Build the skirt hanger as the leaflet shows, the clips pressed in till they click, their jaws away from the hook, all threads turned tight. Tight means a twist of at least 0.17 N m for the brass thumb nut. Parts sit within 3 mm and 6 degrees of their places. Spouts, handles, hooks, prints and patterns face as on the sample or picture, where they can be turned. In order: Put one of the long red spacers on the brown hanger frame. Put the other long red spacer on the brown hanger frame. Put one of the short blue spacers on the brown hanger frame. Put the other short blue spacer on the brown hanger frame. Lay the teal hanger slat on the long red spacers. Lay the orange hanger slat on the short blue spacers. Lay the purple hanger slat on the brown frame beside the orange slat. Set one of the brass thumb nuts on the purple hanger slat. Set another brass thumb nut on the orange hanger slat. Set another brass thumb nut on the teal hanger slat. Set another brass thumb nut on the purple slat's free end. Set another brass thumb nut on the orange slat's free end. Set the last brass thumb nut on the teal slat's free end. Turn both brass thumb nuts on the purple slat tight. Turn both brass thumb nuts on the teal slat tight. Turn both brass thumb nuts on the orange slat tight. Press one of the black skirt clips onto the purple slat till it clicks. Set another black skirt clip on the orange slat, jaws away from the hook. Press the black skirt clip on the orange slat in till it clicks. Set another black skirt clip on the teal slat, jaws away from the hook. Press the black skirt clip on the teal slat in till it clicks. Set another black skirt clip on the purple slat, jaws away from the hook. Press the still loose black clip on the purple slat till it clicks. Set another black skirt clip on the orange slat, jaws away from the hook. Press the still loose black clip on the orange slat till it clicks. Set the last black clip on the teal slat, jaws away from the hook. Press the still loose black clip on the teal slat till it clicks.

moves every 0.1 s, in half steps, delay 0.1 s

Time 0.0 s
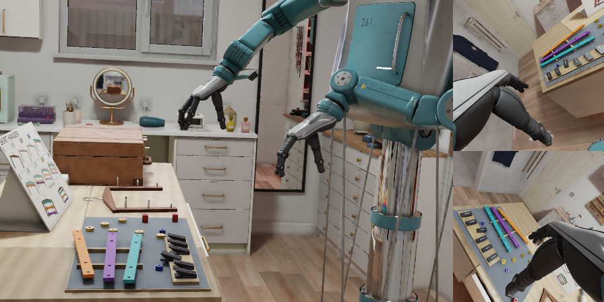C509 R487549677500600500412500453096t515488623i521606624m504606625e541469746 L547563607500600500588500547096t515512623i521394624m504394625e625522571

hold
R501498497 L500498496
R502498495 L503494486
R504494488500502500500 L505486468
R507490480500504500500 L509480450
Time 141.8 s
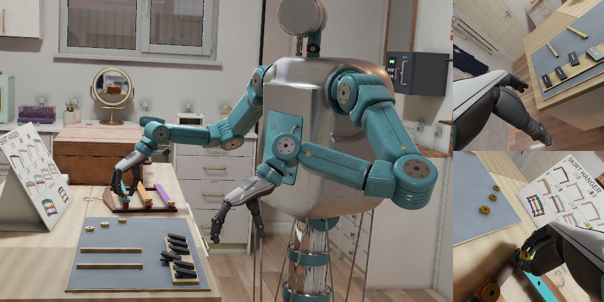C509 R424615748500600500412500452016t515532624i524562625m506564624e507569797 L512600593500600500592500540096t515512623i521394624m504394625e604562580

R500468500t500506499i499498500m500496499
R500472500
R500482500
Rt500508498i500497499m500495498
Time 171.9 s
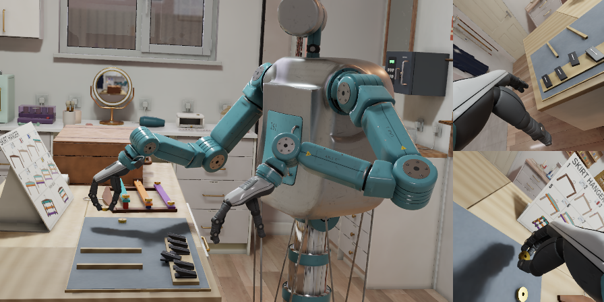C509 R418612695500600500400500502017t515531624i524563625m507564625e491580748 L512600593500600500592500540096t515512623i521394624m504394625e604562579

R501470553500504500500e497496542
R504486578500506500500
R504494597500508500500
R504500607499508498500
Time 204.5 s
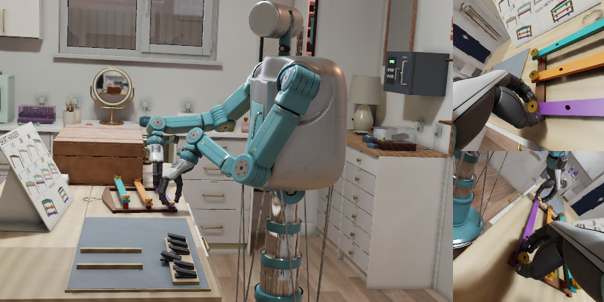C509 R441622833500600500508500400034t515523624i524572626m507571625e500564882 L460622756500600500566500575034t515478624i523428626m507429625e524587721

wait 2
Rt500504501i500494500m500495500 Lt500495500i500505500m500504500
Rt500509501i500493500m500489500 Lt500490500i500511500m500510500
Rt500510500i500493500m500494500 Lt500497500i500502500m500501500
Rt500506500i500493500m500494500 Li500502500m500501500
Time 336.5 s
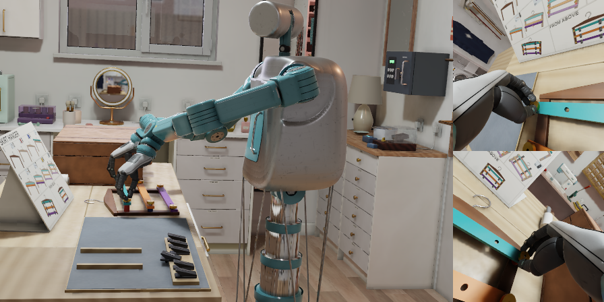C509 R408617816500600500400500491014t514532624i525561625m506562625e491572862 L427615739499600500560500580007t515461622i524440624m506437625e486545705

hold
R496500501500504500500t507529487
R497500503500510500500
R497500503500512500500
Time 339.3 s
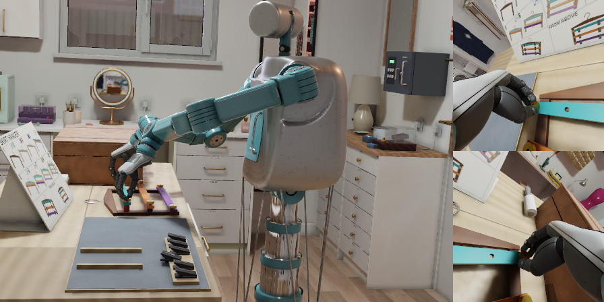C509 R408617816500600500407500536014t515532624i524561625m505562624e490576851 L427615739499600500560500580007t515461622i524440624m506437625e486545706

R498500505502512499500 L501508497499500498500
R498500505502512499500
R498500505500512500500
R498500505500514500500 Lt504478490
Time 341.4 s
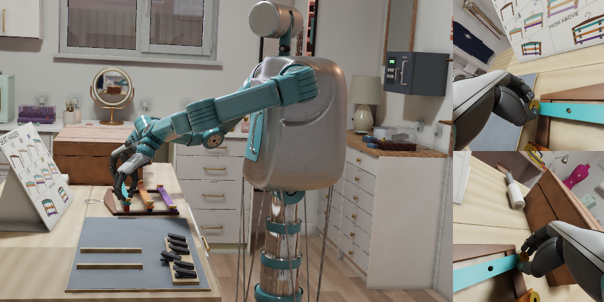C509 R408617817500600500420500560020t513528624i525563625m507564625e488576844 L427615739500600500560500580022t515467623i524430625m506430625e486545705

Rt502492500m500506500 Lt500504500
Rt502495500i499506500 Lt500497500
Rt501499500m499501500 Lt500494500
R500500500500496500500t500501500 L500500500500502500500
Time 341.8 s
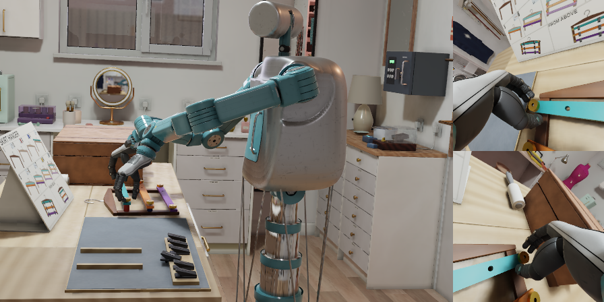C509 R408617817500600500420500560035t515521624i524571625m507571625e488576844 L427616739500600500560500580037t515481624i524428625m506428625e486545706

R500500500500492500500 L500498500500508500500
R500500500500478500500 L500498500500522500500
R500498500500460500500e508496544 L498498501500542500500
R501498502500440500500 L498498501500562500500
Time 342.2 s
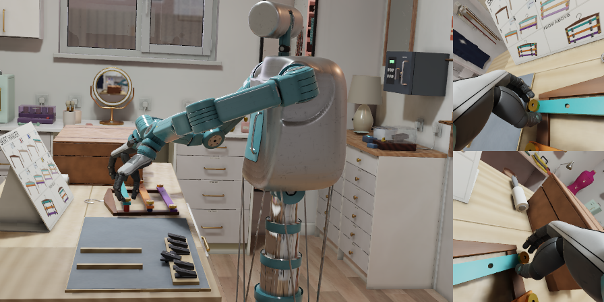C509 R408616817500600500414500550034t515522624i524571625m506571625e489576846 L427616739500600500568500573034t516478624i524429625m506428625e486545704

R503500501499420498500 L498500501500582500500
R502500499499408498500 L498502501500582500500e515478432
R500500500500404500500 L500502500500568500500
R500502500498414501500 L500502500502544499500
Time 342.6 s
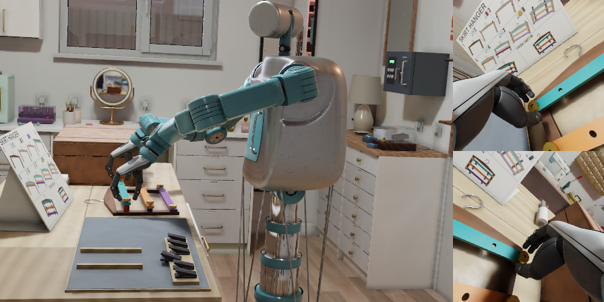C509 R408616817500600501400501495034t515522624i524571625m506571625e491573860 L427616739500600500596500527034t515478624i524429625m506428625e489541691

R501502502498432501500 L500502500502520499500
R500500500498458501500
R498500501498482501500
hold
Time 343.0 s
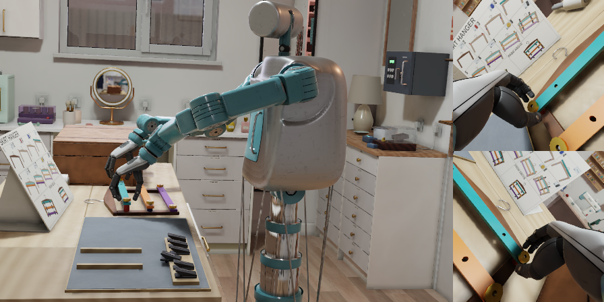C509 R408617817500600500411500455034t515522624i524571625m506571625e490568867 L427616740500600500599500513034t515478624i524429625m506428625e490540687

hold
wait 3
R501500497 L502502499
hold
hold
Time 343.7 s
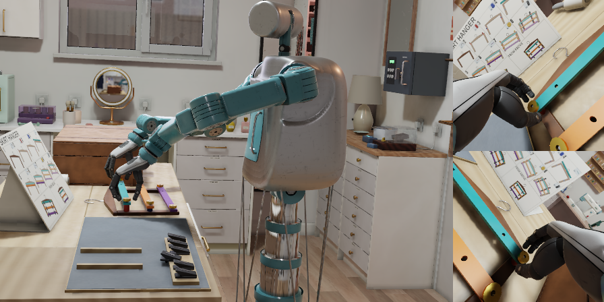C509 R408617817499600500411499454034t515522624i524571625m506571625e490568868 L427616740500600501599500514034t515478624i524429625m506428625e490540687

hold
Rt500503500i500498500m500498500 Lt500497500i500503500m500502500
Rt500508500i500492500m500492500 Lt500492500i500508500m500508500
R500500500500498500500t500503500i500496500m500497500 Lt500497500i500503500m500503500
Rt501505499m500498499 Lt500494498i500503499m500503499
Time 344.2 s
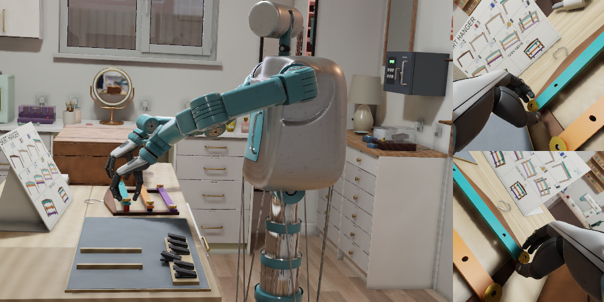C509 R408617817499600500411499454029t515525624i524569625m506569625e490568868 L427616739500600501599500514029t516475625i524432625m506431625e490540687

Rt500501500i500498500m500498500 Lt499499500i500502500m500502500
Rt500503500i500495500m500496500 Lt499497500i500504500m500504500
hold
Rt500504500i500496500m500496500 Lt500496500i500504500m500499500
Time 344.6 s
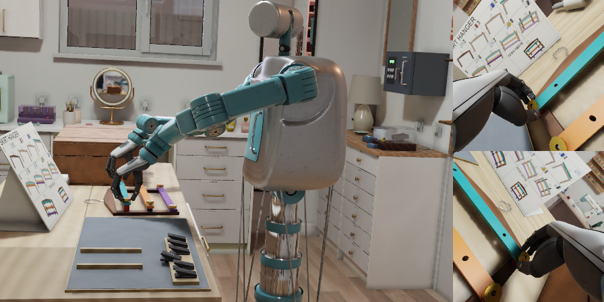C509 R408617817500600500411499453021t515528624i524564625m506565625e490568868 L427616739500600501599500514021t515471624i524435625m506435625e490540687

Rt500504499i500499499m500498499 L500500500t500498499i500501499m500501499
Rt501511497i499496498m500496498 Lt501491497i499504498m500505498
Rt501517494i499493497m500493496 Lt502486495i498507497m500508497
Lt501489497i499506499m500506498
Rt501516495i499492498m500492497
L500498500500506500500
R500500500 L499498498500510500500t501489497m500506498
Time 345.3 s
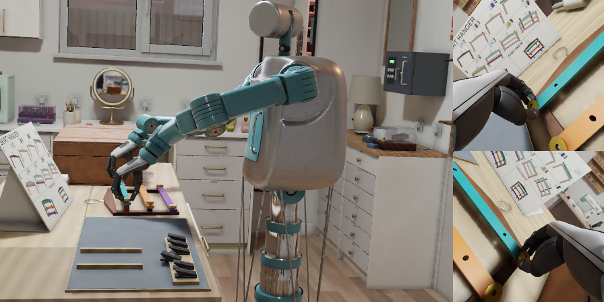C509 R408617817500600500411500454016t516531624i524561625m507563624e490568868 L427616739500600501599500514017t515468624i524438625m506436625e490540687

L499500498500512500500
R501500502 L499500498500510500500t500487496i499506498m500507498
L501500497500508500500i499507498
hold
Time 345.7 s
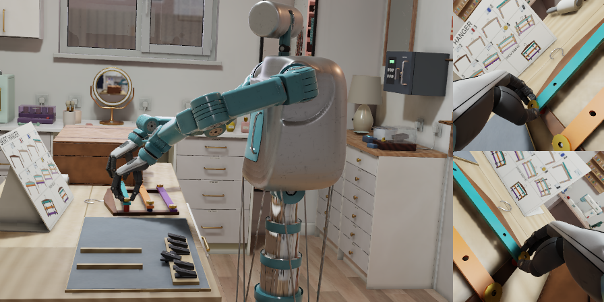C509 R408617817499600500411499454016t516531624i524561625m507563625e490568868 L427616739500600501600500506016t516469624i524438625m506437625e491539685

Lt500486496
L500500500t500485495i498508497m500507497
Lt499484495m500508497
Lt500476491i497512496m499512495
Lt501473489i498514495m499513494
L500498500499504498500t501472488m499513494
L499498503499512498500
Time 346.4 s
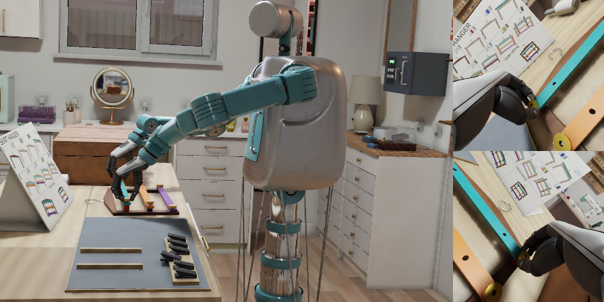C509 R408617817499600500411499454016t516531624i524561625m507563625e490568868 L427616739500600501600500505015t516468624i524438625m506437625e491539685

L499500503500518500500i497514495
L501500502500520500500
L501498502500520500500e501488491
L501500502500522500500
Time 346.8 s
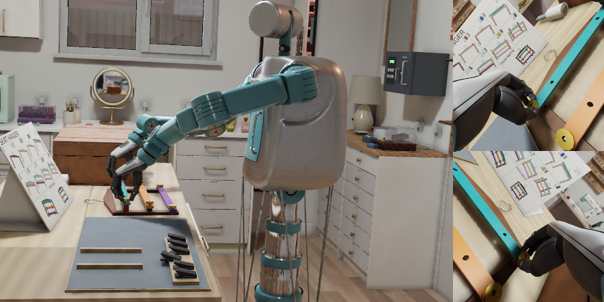C509 R408617817499600500411499454016t516531624i524561625m507563625e490568868 L427616739500600500600500493014t517467623i525438625m505437624e491539684

L501500502500522500500
L501500502500520500500
L500500500500520500500t500473489i497515495
L500500500500520500500
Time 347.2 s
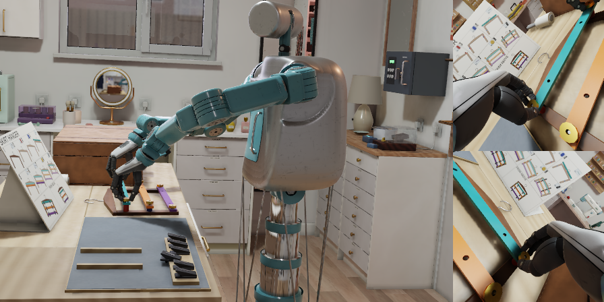C509 R408617817499600500411499454016t516531624i524561625m507563625e490568868 L427616739500600500598500478014t517467623i524438625m505437624e491537682

L501500502500520500500
L501500502499522498500
L500500500499518498500
hold
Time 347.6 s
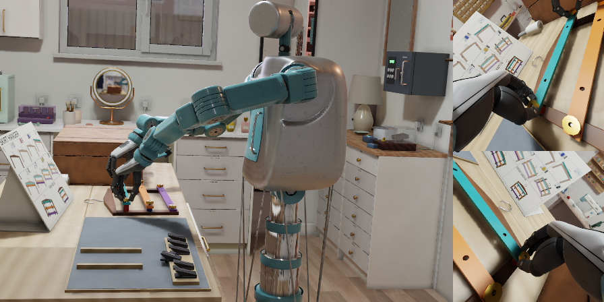C509 R408617817499600500411499454016t516531624i524561625m507563625e490568868 L427616739500600500593500464014t517467624i524438625m505437624e491535681

Lt498473489
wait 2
L501500502500504500500
L500500504500510500500
L500500504500512500500e495486504
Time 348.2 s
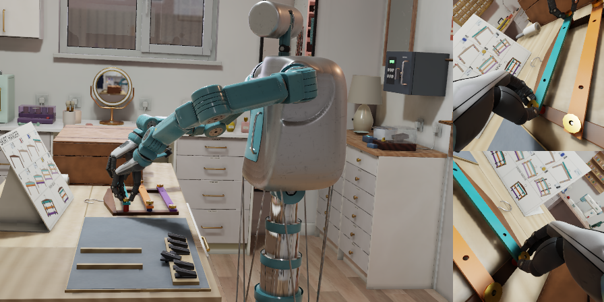C509 R408617817499600500411499454016t516531624i524561625m507563625e490568868 L427616739500600500592500462014t517467624i524439625m505437624e491534681

L501500502500512500500
L501500502500514500500
L501500502500514500500
L500500500500512500500t497472488i498513495
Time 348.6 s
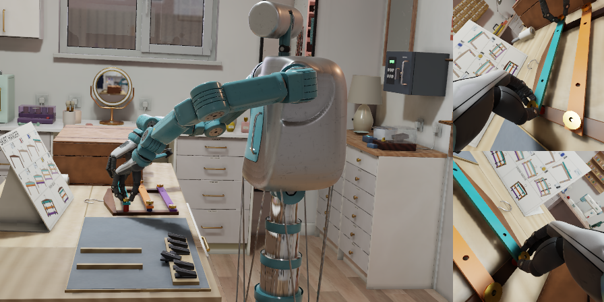C509 R408617817499600500411499454016t516531624i524561625m507563625e490568868 L427616740500600500589500454014t516468624i524440625m505438624e490532682

L500500500500512500500
L500500500500512500500
L500500500500512500500
hold
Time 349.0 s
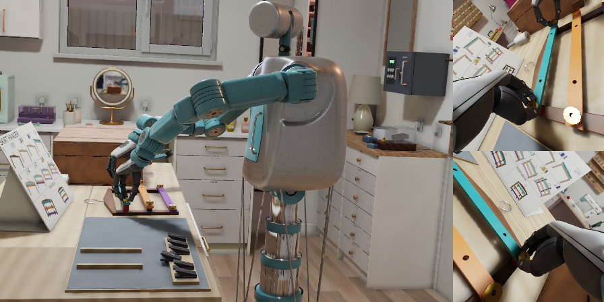C509 R408617817499600500411499454016t516531624i524561625m507563625e490568868 L427616740500600500585500447014t516468624i525440625m505437624e490531682

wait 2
Rt500508498i499497499m499495498 Lt498486495i498506498m501507498
R500498500t501500500i500499500m500499500 Lt499500500i500501500m500501500
Rt500499500i500501500m500501500 L500500500500496500500t500501500i500499500m500499500
R500498500502498499500t500499500i500502500m501502500 L500500500499488498500t500501500i500499500m499498500
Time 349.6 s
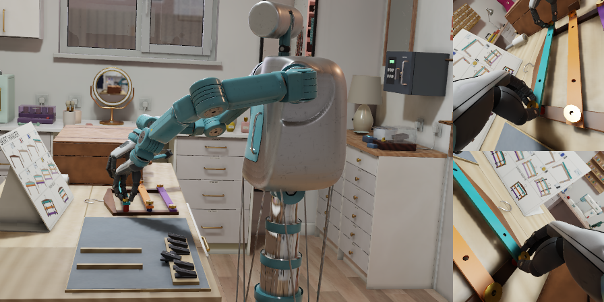C509 R408617817499600500411499454017t516530624i524561625m506563625e490568868 L427616740500600500583500444016t516469624i524439625m506437625e490530682

Rt500499500i500502500m500502500 L502500499499472498500t500501500i500498500m500498500
R501500502500498500500t500498500i500503500m500503500 L500500500500454500500t500502500i500497500m500497500
R501502502t500493500i500507500m500506500 L499498498501432502500t499508500i500492500m500492500e506532504
Ri500507500m500505500 L497498497501418502500t499507500i500492500m501491500
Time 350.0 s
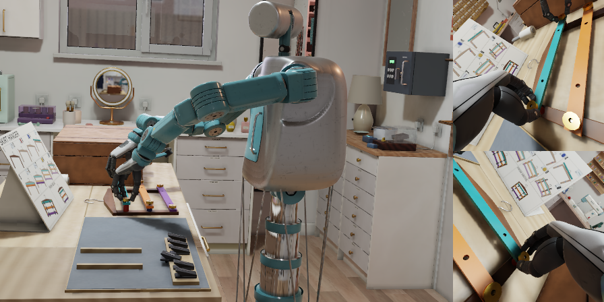C509 R408616817500600501412500453021t516529624i524564625m507566625e490568868 L427616740501600500590499456019t516470624i524437625m505434625e490533682

Rt500496500 L497498499501412502500m501495500
L497500499501414502500i499497500m501500500e485528551
L500502500499428503500
L500502500498446501500m500502500
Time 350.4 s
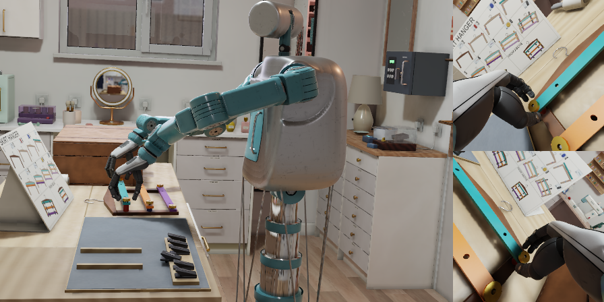C509 R408617817500600500412500452033t516523624i524571625m507571625e490567868 L426616739500600501598500520034t515477624i524429625m506427625e489540688

L500502500500470500500
hold
hold
hold
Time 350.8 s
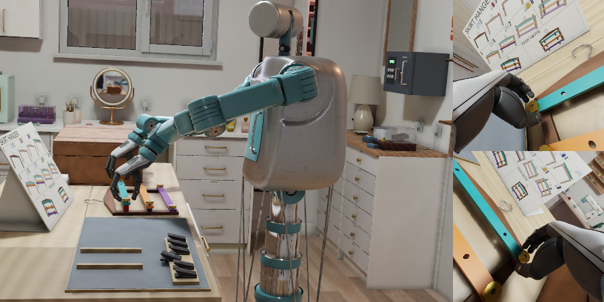C509 R408617817500600500412500452033t516523624i524571625m507571625e490567868 L426616739500600501590500544034t515478624i524429625m506429625e488542694

Rt500505500i500495500m500495500 Lt500495500i500505500m500505500
Rt500511500i500489500m500489500 Lt500489500i500510500m500511500
Rt500504500i500498500m500498500 Lt500497500i500501500m500501500
Rt499499500i500499500m500499500 Lt501492498i500504499m500504498
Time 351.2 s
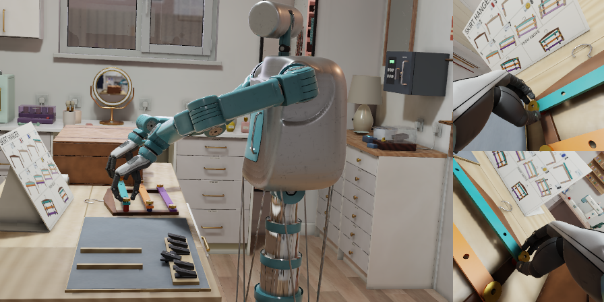C509 R408617817500600500412500452020t516529624i524564625m507565626e490567868 L426616739500600500590500544021t515472624i524435625m506435625e488542694

Rt499498500i500496500 Lt501486496i499505498m500505497
Rt500505499i499495499m499495499 Lt502483495i499509498m500508497
Rt501513497i499493498m499492498
Rt502518495i498492497m499490497 Lm500507498
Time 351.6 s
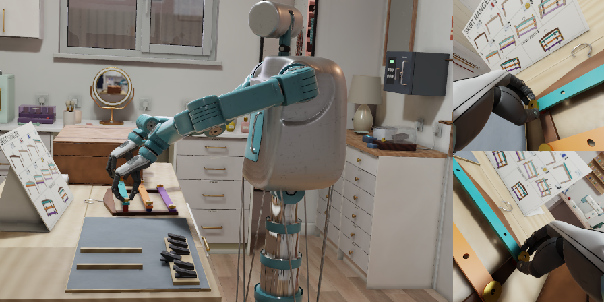C509 R408617817500600500412500452019t515529624i524562625m506564625e490567868 L426616739500600500590500544017t516468623i523436625m506437624e488542694

Rt501513496i499494498m500493497 Lt501485495i499507498
Rt501513496i499493498m500493497
L500500500500502500500
Rt500510498i499495499m500494498 L502500499500508500500
L502500499500512500500
L502500499500512500500
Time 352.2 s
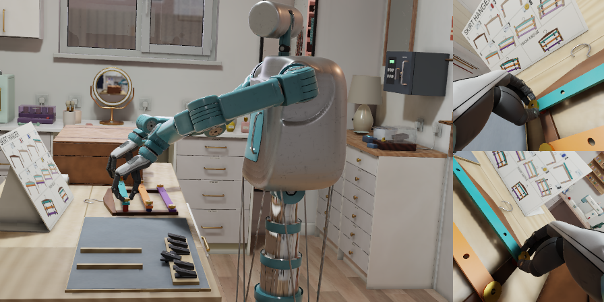C509 R408617817500600500412500452016t515531624i524562625m506563625e490568868 L426616739500600500591500542016t516468623i524436625m507437624e488542693

Rt500510497 L503500501499508498500
R498500501 L503500501500504500500
L501500502500502500500
hold
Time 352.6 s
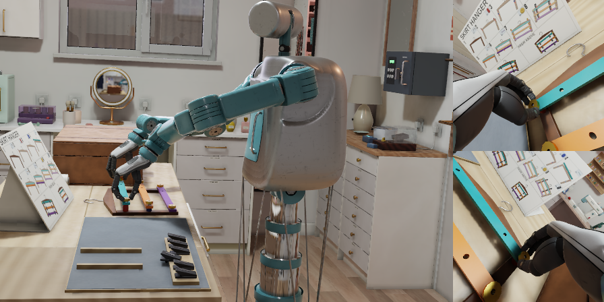C509 R408617817500600500412500452017t515531624i523562625m507563625e490567868 L426616739500600500593500536016t517467623i524436625m506437624e489542691

R500500500 L500500500
Lt499483494i499510497m499509497
Lt500475491i498514496m499512495
L500500500500502500500t500474490m499513495
L501502502500508500500i497514495m500514494
L501502502500516500500
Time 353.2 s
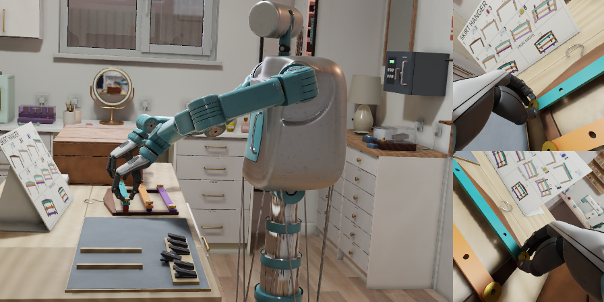C509 R408617817500600500412500452017t515531624i523562625m507563625e490567868 L427616739500600500594500535014t517466623i524437625m505437625e489542691

L501502502500520500500
L501502502500522500500e500490489
L501502504500522500500
L501504504500522500500
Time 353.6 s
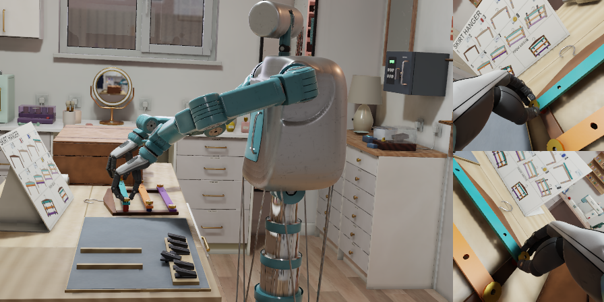C509 R408617817500600500412500452017t515531624i523562625m507563625e490567868 L426616739500600500598500522014t518467624i523437625m506438624e489540689

L501506502501520497500t498476490i499513496m499512494
L503510501501520497500t501478491m499513495
L503510501499522498500t501477490i499510497
L503510501500522500500
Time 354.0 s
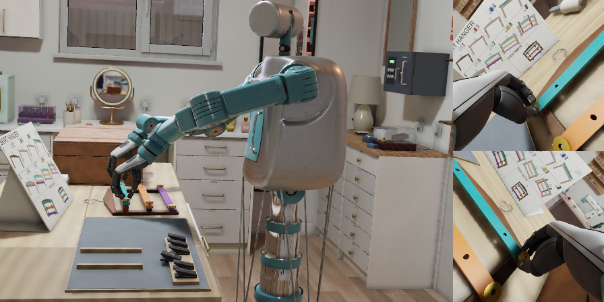C509 R408617817500600500412500452017t515531624i523562625m507563625e490567868 L426615740500600501600500508008t518463623i523442624m505439624e490539686

L503510503499522498500
L505510502499520498500
L505512502499514498500
hold
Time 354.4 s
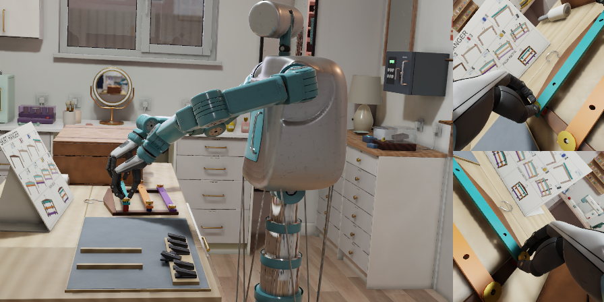C509 R408617817500600500412500452017t515531624i523562625m507563625e490567868 L426615739499600500600501495007t520463623i523442624m505440625e491538684

hold
Rt500508498i500497499m500495498
Rt500503499i500499499m500498499
Rt500499500i500501500m500501500
Rt500499500i500501500m500501500
Rt500498500i500502500m500502500
Rt500498500i500503500m500502500
Rt500494500i500507500m500506500
Ri500507500
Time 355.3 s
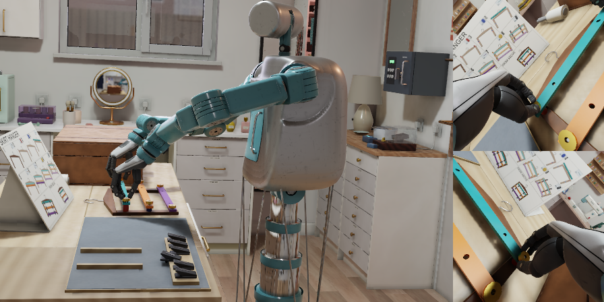C509 R408617817500600500412500452022t515528624i524564625m507566625e490567868 L426615739499600500600501494007t520463623i523442624m505440625e491537683

hold
Rt500498500
L503510503
R500492500 L503502503
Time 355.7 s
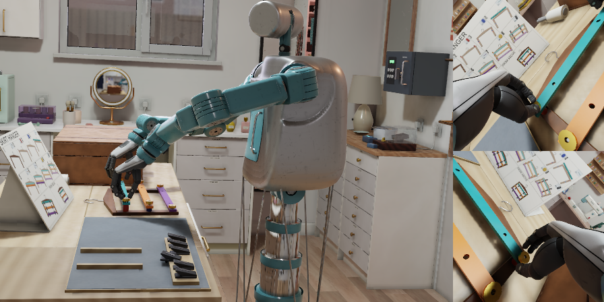C509 R408617817500600500412500452033t515523624i524571625m507571625e490567868 L426615739499600500600501494007t520463623i523442624m505440625e491537683

R500480500 L503492503
R498464501 L503470503e496476495
R500452500500498500500 L501452502e496466491
R500458500 L500454500t498479490e498470490
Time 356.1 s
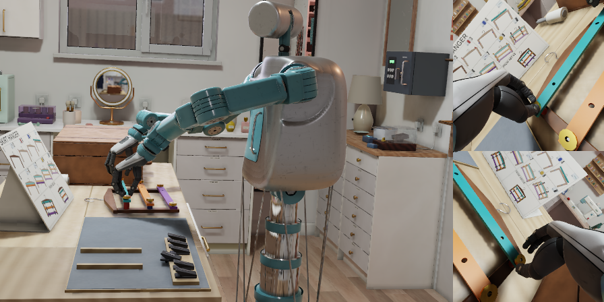C509 R408611817500600500412500452033t515523624i524571625m507571625e489566869 L427611740500600500600500493007t520463623i523442624m505440625e490536683

R500470500 L499466498e500480494
Lt498480491i499508497m500510495
L500492500
R502502499
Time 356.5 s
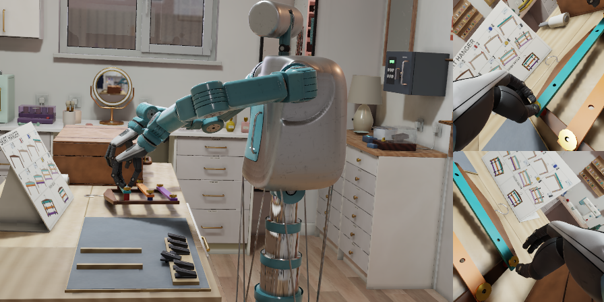C509 R408606817499600500412500452033t515523624i524571625m507571625e488564870 L426606740500600500600500493007t520463623i523442624m505440625e490531682

hold
Lt498481492
L500500500
L500504500
L500510500
L501514502
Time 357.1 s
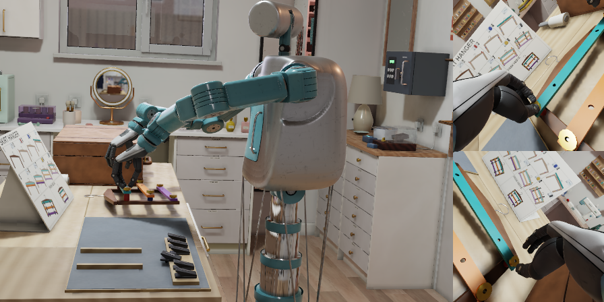C509 R408606817500600500412500452033t515523624i524571625m507571625e488564870 L427606739500600500600500493007t520463623i523442624m505440625e490531682

L501518502
L501520502
L501520502
L500518500
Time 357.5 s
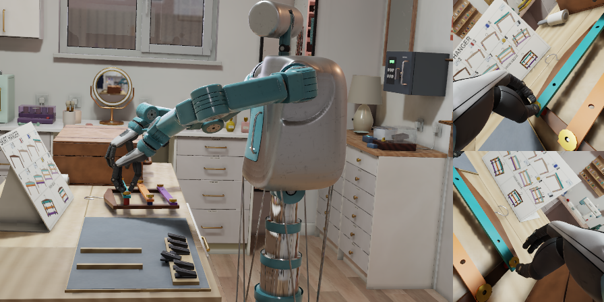C509 R408606817500600500412500452033t515523624i524571625m507571625e488564870 L427610740500600500600500493007t520463623i523442624m505440625e490534682

L500516500
L500516500
L501514502
L500510500
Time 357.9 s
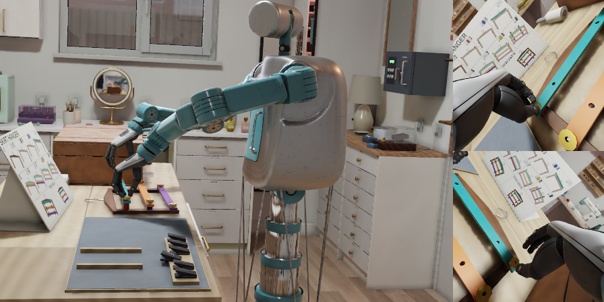C509 R408606817500600500412500452033t515523624i524571625m507571625e488564870 L427614740500600500600500493006t519463623i523442624m505440625e491537683

L501506502
L501508502
L501510502
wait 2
L501512502t498484493i499505498m500507496
Lt497496498i500498500m501500498
R498500501 Lt496510501i501490501m501491500
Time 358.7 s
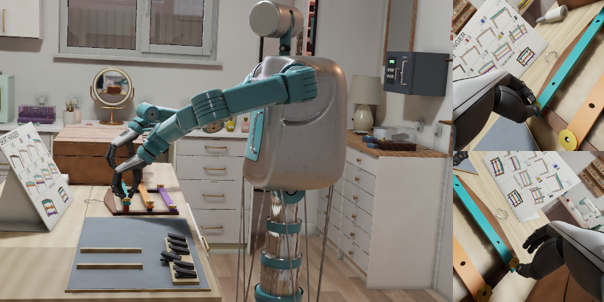C509 R408606817500600500412500452033t515523624i524571625m507571625e488564870 L426615740500600500600500493007t519463623i523442624m505440625e491537684

Lt496515502i501487502m501488501
Lt497517502i501485502
L503510497t497518502i500494501
L507510495t497518502
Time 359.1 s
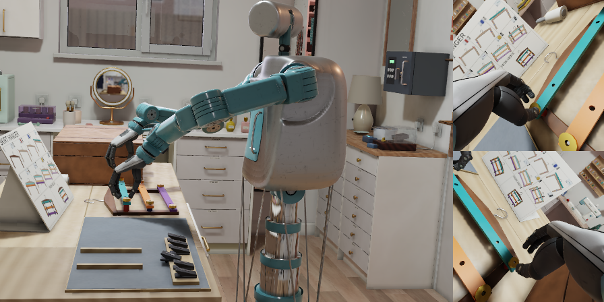C509 R408606817500600500412500452033t515523624i524571625m507571625e488564870 L426615740500600501600500493026t516470623i524428625m506429625e490537684

Lt499508501i500501500
Lt501498500
Lt501495500
hold
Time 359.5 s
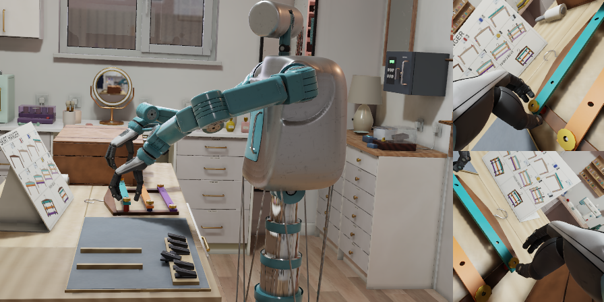C509 R408606817500600500412500452033t515523624i524571625m507571625e488564870 L427616740500600500600500493039t514482625i524429626m506428625e491538684

hold
Lt500499500
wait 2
R500500500500506500500 L500500500500494500500
R500500500500516500500 L500500500500486500500
